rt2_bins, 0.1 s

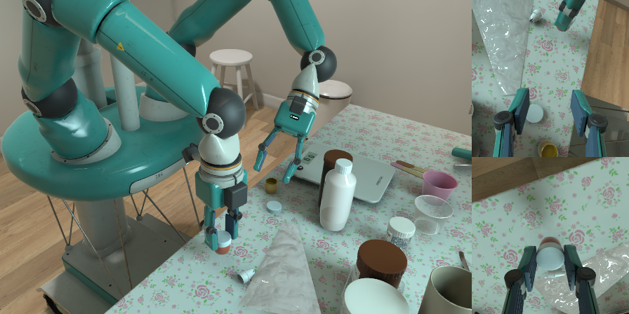R 531 -206 64, 0 0 -100, 26 97 0, 32. L 529 -37 106, 0 -65 -76, -95 -24 21, 48. Camera 841 -608 543, -49 69 -53, 81 58 2

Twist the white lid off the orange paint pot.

0 128 128 133 128 128 128 255 127 126 134 114 124 124 126
